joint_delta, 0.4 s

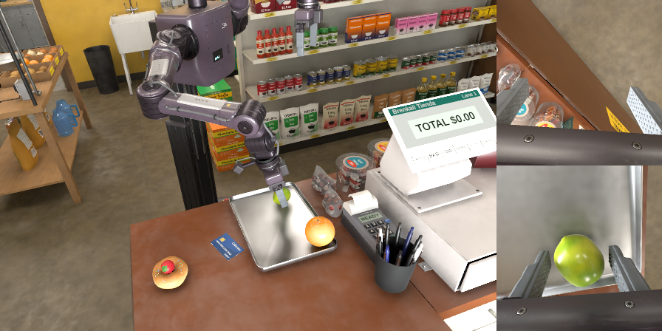R joints 65 63 -68 75 -72 -4 62, 559 -413 28, 22 15 -96, -57 82 0, 64. L joints 154 -14 -144 73 -23 77 -164, 508 -61 371, 0 0 -100, 0 100 0, 110. Torso joints 805. Camera 900 -1173 698, -42 72 -55, 88 46 -8

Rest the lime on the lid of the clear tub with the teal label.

R501496499494499500498494 L500500500499500500500500
